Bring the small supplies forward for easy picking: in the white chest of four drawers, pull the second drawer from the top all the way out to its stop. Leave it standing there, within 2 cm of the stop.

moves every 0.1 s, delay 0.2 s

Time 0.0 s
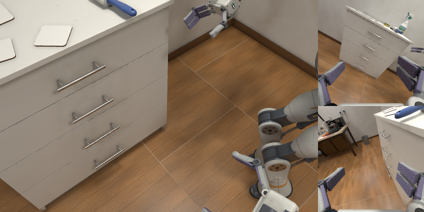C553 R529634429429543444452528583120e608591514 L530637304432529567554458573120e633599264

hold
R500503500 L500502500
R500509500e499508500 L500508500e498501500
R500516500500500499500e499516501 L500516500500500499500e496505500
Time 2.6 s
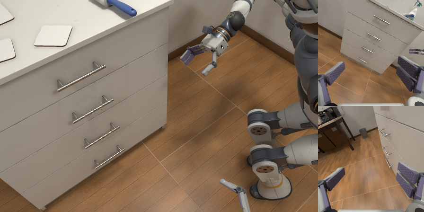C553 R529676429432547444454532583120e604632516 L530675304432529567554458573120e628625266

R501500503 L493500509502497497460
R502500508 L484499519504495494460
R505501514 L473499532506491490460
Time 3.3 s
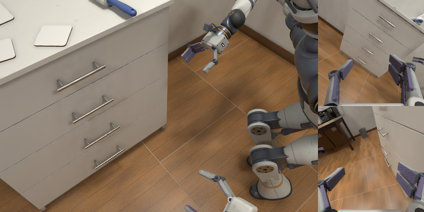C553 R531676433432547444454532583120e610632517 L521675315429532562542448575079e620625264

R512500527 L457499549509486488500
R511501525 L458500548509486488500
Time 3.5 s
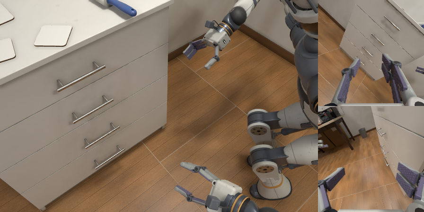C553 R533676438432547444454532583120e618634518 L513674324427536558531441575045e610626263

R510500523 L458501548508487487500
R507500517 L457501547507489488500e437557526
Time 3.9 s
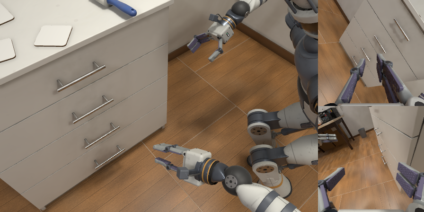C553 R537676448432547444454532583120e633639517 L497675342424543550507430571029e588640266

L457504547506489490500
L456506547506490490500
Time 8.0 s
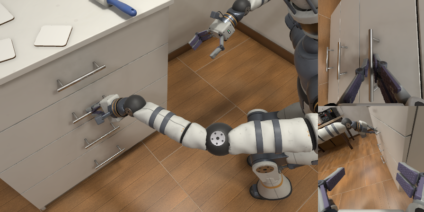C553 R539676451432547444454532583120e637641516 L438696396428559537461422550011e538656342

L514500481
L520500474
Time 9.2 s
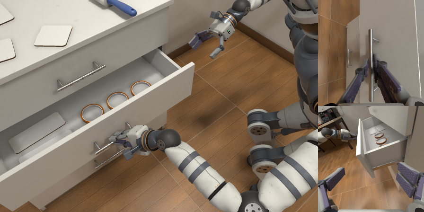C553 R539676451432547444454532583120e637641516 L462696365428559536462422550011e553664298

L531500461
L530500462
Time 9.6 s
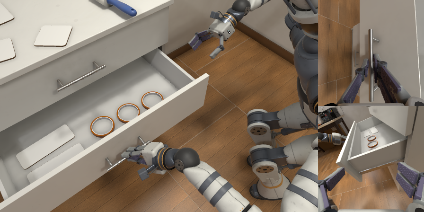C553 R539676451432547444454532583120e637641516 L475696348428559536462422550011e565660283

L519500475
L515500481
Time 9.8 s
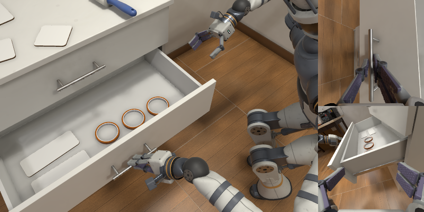C553 R539676451432547444454532583120e637641516 L480696342428559537462422550011e571657277

L511500486
L508500490
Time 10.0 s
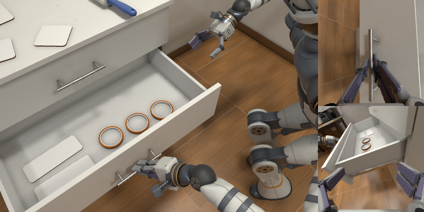C553 R539676451432547444454532583120e637641516 L484696337428559537462422550011e575653273

hold
hold
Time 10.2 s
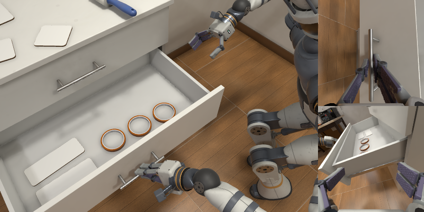C553 R539676451432547444454532583120e637641516 L486696335428559537462422550011e578651271

hold
hold
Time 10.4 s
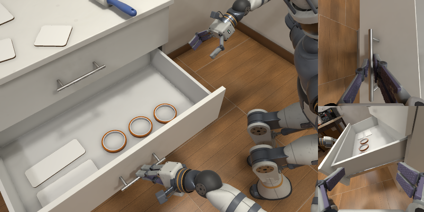C553 R539676451432547444454532583120e637641516 L486696334428559537462422550011e579650270

L502500497
L503500496
L505500494
L505500494
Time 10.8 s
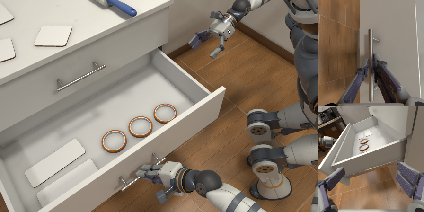C553 R539676451432547444454532583120e636641516 L486696334428559537462422550011e579650270

L505500493
L505500494
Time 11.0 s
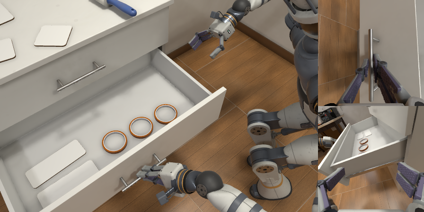C553 R539676451432547444454532583120e637641516 L487696333428559537462422550011e580650270

L505500494
L505500494
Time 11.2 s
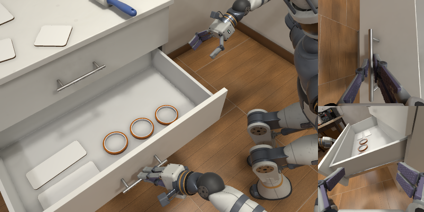C553 R539676451432547444454532583120e637641516 L488696332428559537462422550011e581649269

L505500493
L505500494
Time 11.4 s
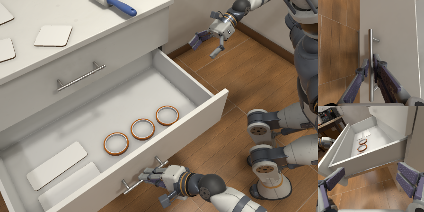C553 R539676451432547444454532583120e637641516 L489696331428559537462422550011e582648269

L505500494
L505500494500499500500
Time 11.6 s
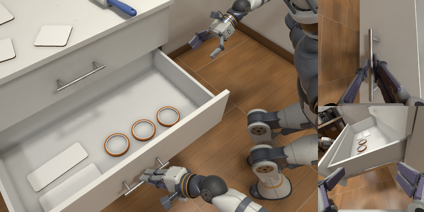C553 R539676451432547444454532583120e637641516 L489696330428559537462422550011e583647268

L505500494
L505500494
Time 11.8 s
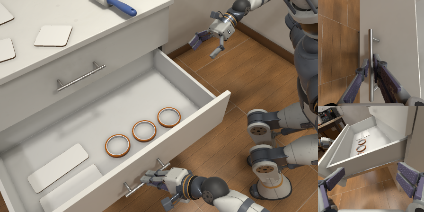C553 R539676451432547444454532583120e637641516 L490696329428559537462422550011e584646268

L505500494
L500500500500500500500
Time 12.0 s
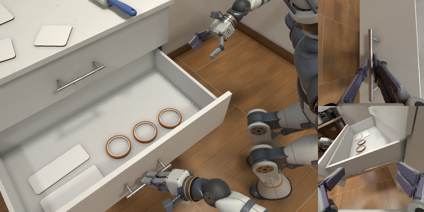C553 R539676451432547444454532583120e637641516 L491696328428559537462422550011e584645267

hold
hold
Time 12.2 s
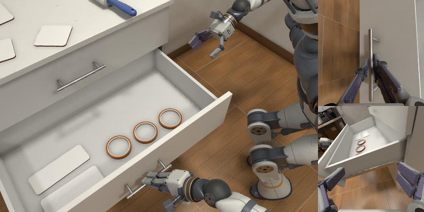C553 R539676451432547444454532583120e637641516 L491696328428559537462422550011e585645267

hold
hold
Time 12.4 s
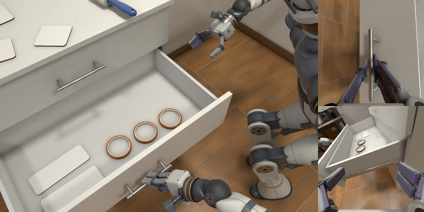C553 R539676451432547444454532583120e637641516 L491696328428559537462422550011e585645267

L500500500500500500518
hold
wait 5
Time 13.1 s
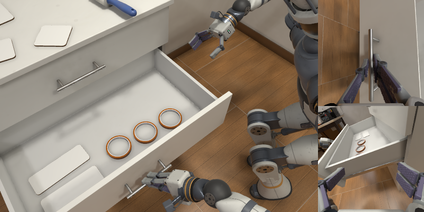C553 R539676451432547444454532583120e637641516 L491696328428559537462422550011e585645267

hold
hold
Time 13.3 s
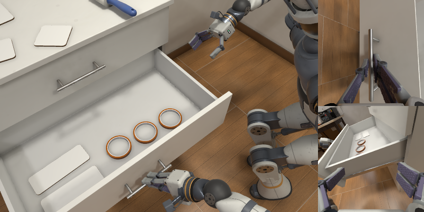C553 R539676451432547444454532583120e637641516 L491696328428559537462422550016e585645267

hold
hold
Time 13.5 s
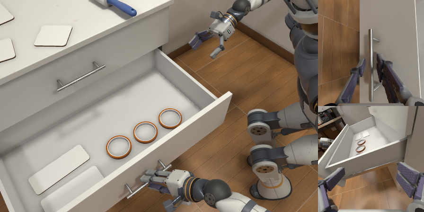C553 R539676451432547444454532583120e637641516 L491696328428559537462422550029e585645267

hold
L508494496500500500540
L517487491500500500540
L528479484500500500540
L535475480500500500540
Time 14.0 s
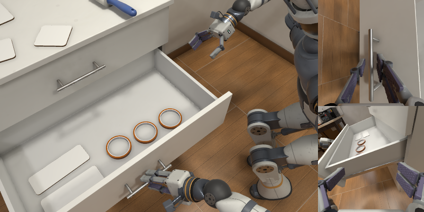C553 R539676451432547444454532583120e637641516 L492695328428559537462422550029e585644267

L540473476500500500540
L540473476500500500540
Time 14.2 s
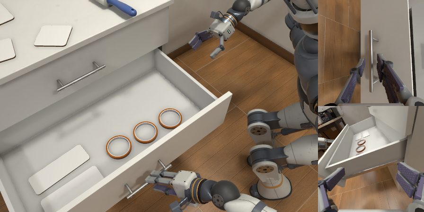C553 R539676451432547444454532583120e636641516 L496691325428558537462422550037e590639265

L534478479500501499540
L526484484500501499540
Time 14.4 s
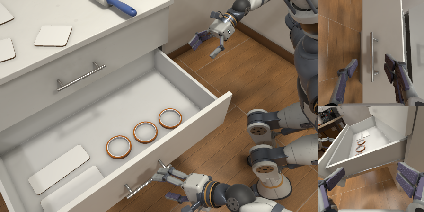C553 R539676451432547444454532583120e637641516 L504686321427558536462422549069e598630263

L514492491500501500531
L506497496
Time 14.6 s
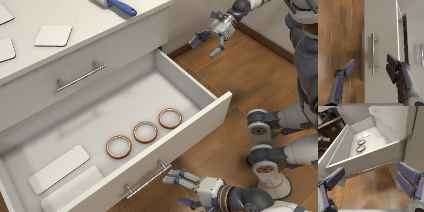C553 R539676451432547444454532583120e637641516 L511682316427558536462422550089e606620264

hold
hold
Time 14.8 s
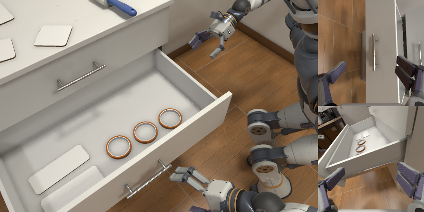C553 R539676451432547444454532583120e637641516 L514679314428559536462422550120e609615265

hold
hold
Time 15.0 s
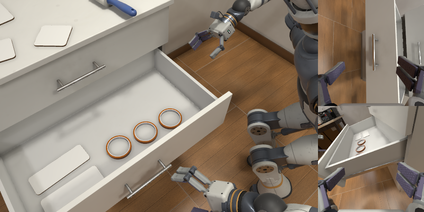C553 R539676451432547444454532583120e637641516 L514679314428558537462422550120e610615265

hold
hold
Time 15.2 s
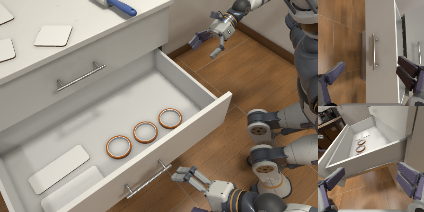C553 R539676451432547444454532583120e637641516 L514679314428558537462422550120e609615265

hold
hold
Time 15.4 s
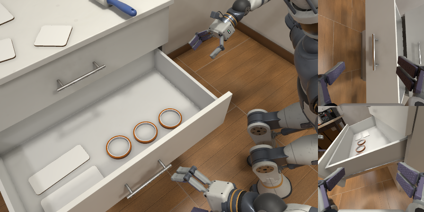C553 R539676451432547444454532583120e637641516 L514679314428558537462422550120e609615265

hold
hold
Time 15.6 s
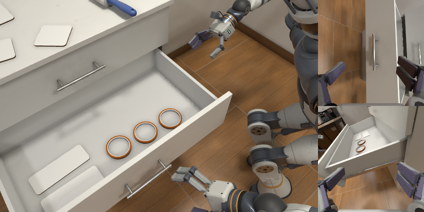C553 R539676451432547444454532583120e637641516 L514679314428558537462422550120e609615265

hold
hold
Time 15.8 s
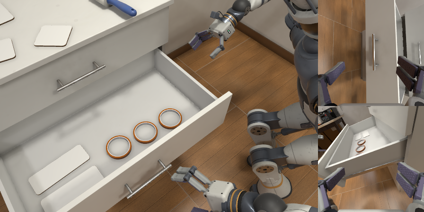C553 R539676451432547444454532583120e637641516 L514679314428558537462422550120e609615265

done
